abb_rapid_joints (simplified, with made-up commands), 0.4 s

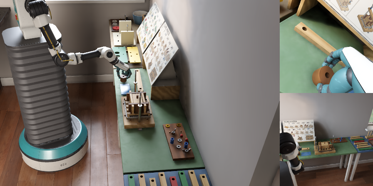R joints 10 8 84 -6 -59 22, 501 -319 43, 0 0 -100, 94 -34 0, 37, tips 15 20 125, 24 71 125, 6 73 125, -10 41 57, -21 41 52. Torso joints 440. Base. Camera -247 -2023 1195, 38 73 -57, 90 -44 3
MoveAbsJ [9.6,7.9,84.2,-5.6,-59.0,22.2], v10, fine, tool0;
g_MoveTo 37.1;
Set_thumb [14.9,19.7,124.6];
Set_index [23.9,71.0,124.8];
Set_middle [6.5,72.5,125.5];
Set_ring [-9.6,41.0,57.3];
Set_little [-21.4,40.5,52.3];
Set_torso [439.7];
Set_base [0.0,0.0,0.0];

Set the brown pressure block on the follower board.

MoveAbsJ [-0.4,21.6,99.5,6.4,-64.5,25.6], v300, fine, tool0;
g_MoveTo 21.9;
Set_thumb [15.9,30.2,122.6];
Set_index [23.4,67.5,124.1];
Set_middle [6.5,66.0,123.5];
Set_ring [-10.1,41.6,56.7];
Set_little [-21.2,40.8,51.3];
Set_base [0.1,0.1,0.0];
